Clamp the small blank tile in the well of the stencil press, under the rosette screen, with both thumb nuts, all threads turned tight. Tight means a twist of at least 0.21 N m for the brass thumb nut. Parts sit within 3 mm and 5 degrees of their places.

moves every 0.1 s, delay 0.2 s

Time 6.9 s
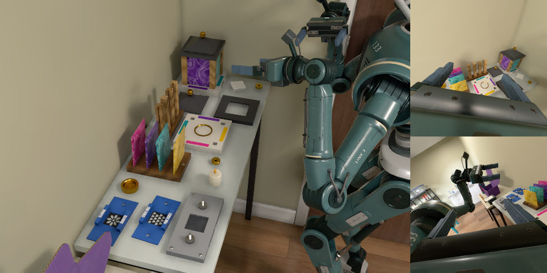C539 R579647546453507412415524548110e624716604 L526645510428528563569523569110e571694437

hold
B501502497
B502509488
B504517477
B506524468
B508528462
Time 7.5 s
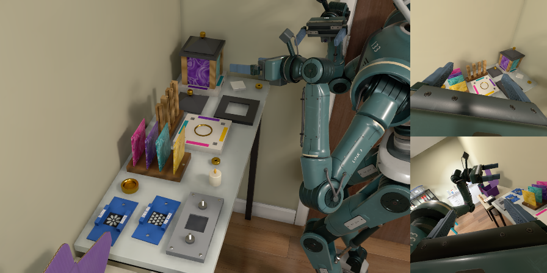C539 R578647546451507413416524549110e624716604 L524645511429528565571523567110e569694437

B509530458
B508530459
B507526465
B505520473
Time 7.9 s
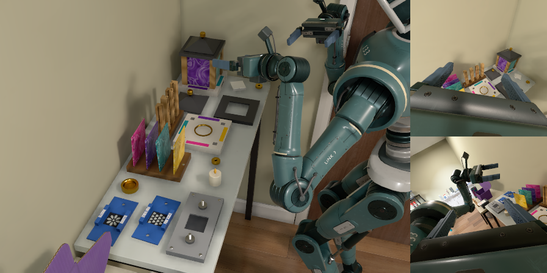C539 R570648546440507420424524560110e624716597 L512645518438528574579523557110e546694439

B503512483
hold
hold
B500500500
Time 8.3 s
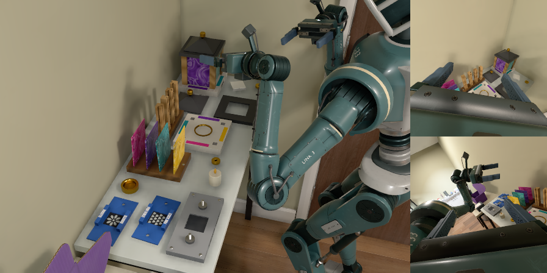C539 R567648546435507424427524564110e623716594 L507645521443528577582523553110e536694441

hold
L498502502501501499500
L498502505501501497500
L497503509502502496500e497502506
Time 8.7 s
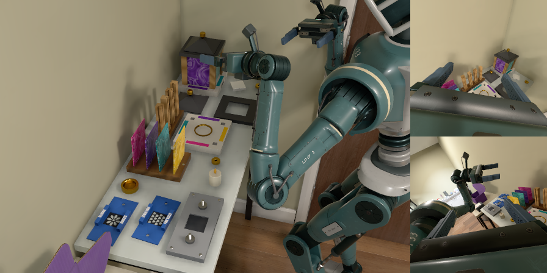C539 R567647546435507424427524564110e623716594 L507645521443528577582523553110e536694441

L495505512503503495500e497505511
L493507516503504493500e496506512
L494508520503504491500e494504513
L494510524504505490500e494505515
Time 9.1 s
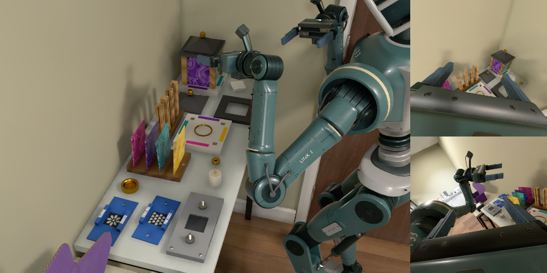C539 R567647546435507424427524564110e623717594 L505647526448529580585515550110e535696443

L494512528504506489500e494507518
L495514533504507488500e494506521
L497515538503507488500e493505523
L500517542503508487500
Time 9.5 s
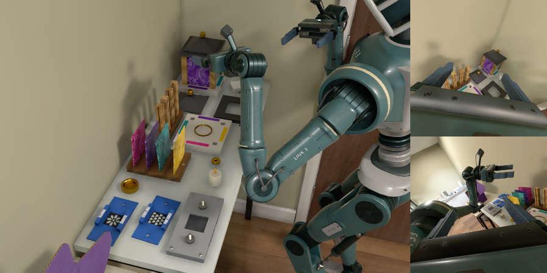C539 R567647546435507424427524564110e623717594 L503652537459532585590499543110e533698450

L503518547502508487500
L507520551501509487500e491501530
L511521554499509488500e491498530
L516523556498509488500e491497532
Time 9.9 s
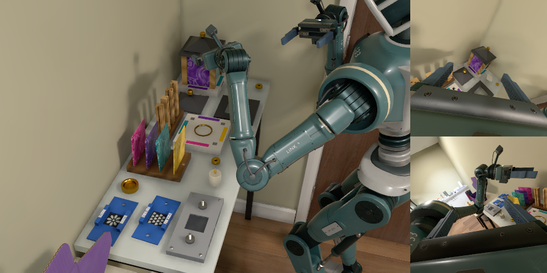C539 R567648546435507424427524564110e623717594 L504660559479536591593478530110e529700464

L520525558497509489500e492495533
L524527558495509491500e493493534
L528528557494508493500e493490535
L530530554493508494500e494489534
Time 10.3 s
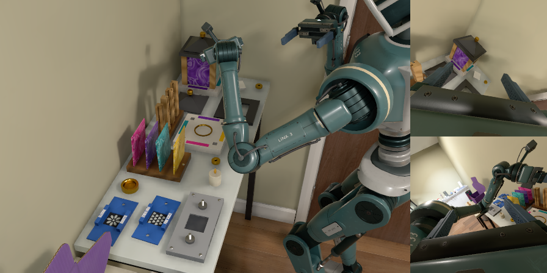C539 R567647546435507424427524564110e623716594 L512671584498543590592465519110e525697479

L531532550492507496500e495486534
L531533546491506498500e496484533
L530535541490505500500e498484532
L526535536490505502500e499482531
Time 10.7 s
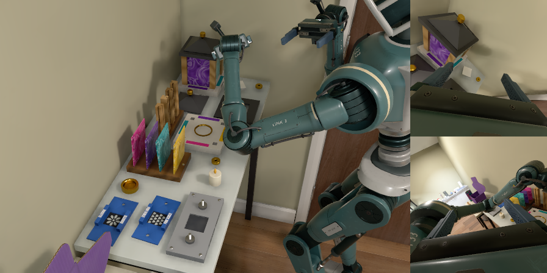C539 R567647546435507424427524564110e623716594 L525685606510554584591461514110e523692494

L522535531490504504500e499480529
L517534525490502506500e500480526
L512532521491501507500e502481524
L507529517492501508500e502480522
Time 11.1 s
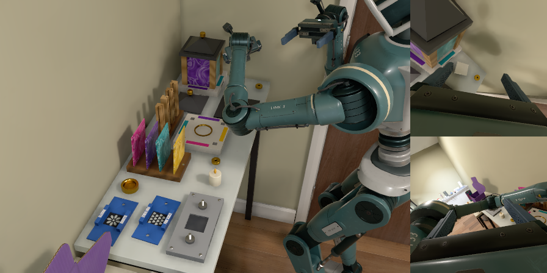C539 R567648546435507424427524564110e623717594 L534698619511565575593467514110e523686504

L502527514493501509500e502480520
L497524511493500509500e503482517
L494520508494499509500e504485516
L493516506495499508500e503485512
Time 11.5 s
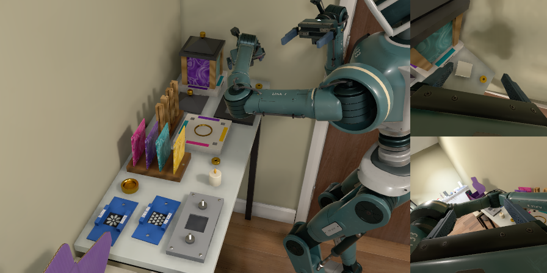C539 R567648546435507424427524564110e623717594 L536711626503574567597481516110e524677513

L491513505496499507500e503487511
L490509504497499507500e503489509
L492507503498500506500e502490506
L494504502499500504500
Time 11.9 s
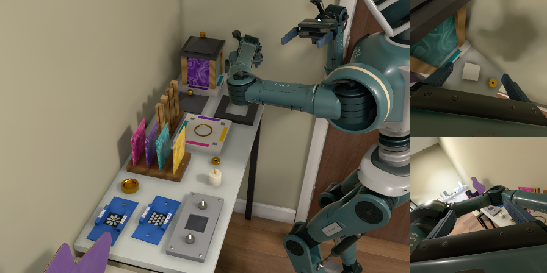C539 R567647546435507424427524564110e623717594 L533717629493579562598494519110e525671520

L495503501499499503500
hold
hold
hold
